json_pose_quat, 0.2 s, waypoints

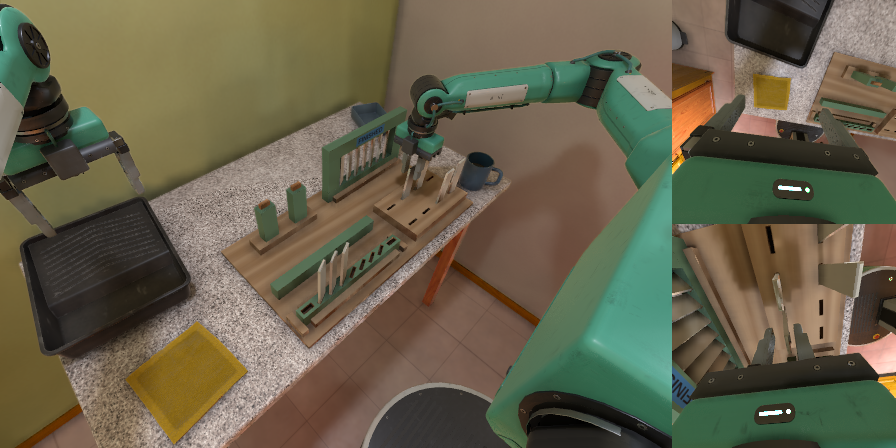R 548 -329 127, -1 0 -100, -100 4 1, 28. L 680 318 353, 0 0 -100, 0 -100 0, 110. Camera 201 340 701, 45 -50 -74, -72 -70 3
{"right": {"position": [0.548, -0.329, 0.127], "rotation": [0.001, 0.694, -0.720, -0.003], "gripper": 0.028}, "left": {"position": [0.680, 0.318, 0.353], "rotation": [0.001, -1.000, -0.001, 0.001], "gripper": 0.110}}

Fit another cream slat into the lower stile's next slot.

{"right": {"position": [0.548, -0.329, 0.123]}, "left": {"rotation": [0.000, -1.000, -0.001, 0.001]}}
